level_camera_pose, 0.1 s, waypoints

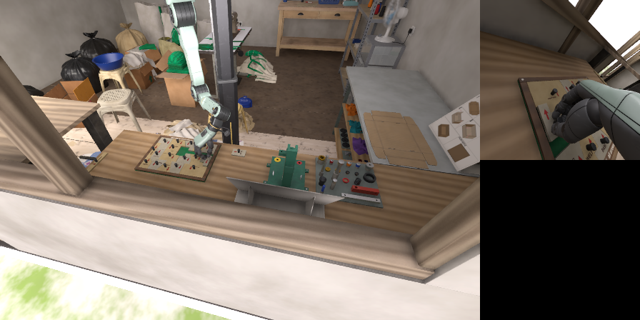R -211 841 893, 0 100 0, -92 0 -40, 6, tips 20 43 149, 31 68 150, 8 67 150, -14 51 69. Base. Camera 886, -2 70 71, 100 2 0
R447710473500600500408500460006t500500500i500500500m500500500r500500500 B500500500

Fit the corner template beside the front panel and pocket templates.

R446710473512599500409511459000t501506499i499497499m500498499r500499501
